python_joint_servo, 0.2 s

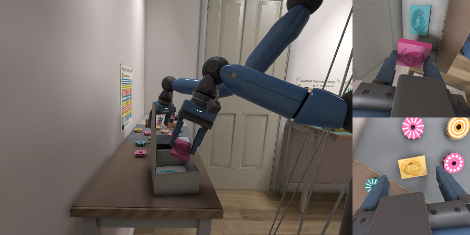R joints 15 26 68 -10 -76 30, 633 -401 868, 25 -25 -93, -69 -72 0, 93. L joints -28 5 105 -13 -94 -61, 492 53 908, 35 8 -93, -93 -5 -36, 53. Torso joints 735. Base. Camera 485 569 1077, 6 -98 -17, -100 -6 4
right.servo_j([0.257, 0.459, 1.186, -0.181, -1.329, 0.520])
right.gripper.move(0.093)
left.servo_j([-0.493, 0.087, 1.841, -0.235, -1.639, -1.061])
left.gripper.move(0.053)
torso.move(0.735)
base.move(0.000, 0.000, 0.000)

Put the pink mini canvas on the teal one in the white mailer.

right.servo_j([0.255, 0.458, 1.187, -0.182, -1.327, 0.520])
left.servo_j([-0.541, 0.132, 1.752, -0.280, -1.623, -1.392])
left.gripper.move(0.048)
